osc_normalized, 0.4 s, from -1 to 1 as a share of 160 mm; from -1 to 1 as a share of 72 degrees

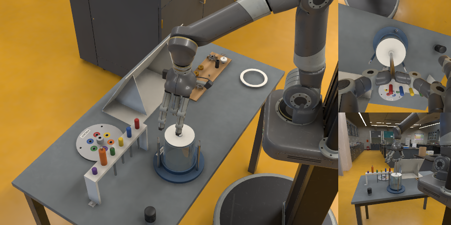R 462 134 309, 1 6 -100, 18 98 6, 3, tips 0 -18 157, 30 95 176, 0 9 160, -30 94 176. Base. Camera 291 1197 1431, 13 -67 -73, -98 -19 0

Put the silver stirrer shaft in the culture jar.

[-0.001, 0.000, -0.064, 0.000, 0.000, 0.000, 1.00, 0.000, 0.000, 0.000, 0.000, 0.000, 0.000, 0.000, 0.000, 0.000, 0.000, 0.000, 0.000, 0.000, 0.000, 0.000]
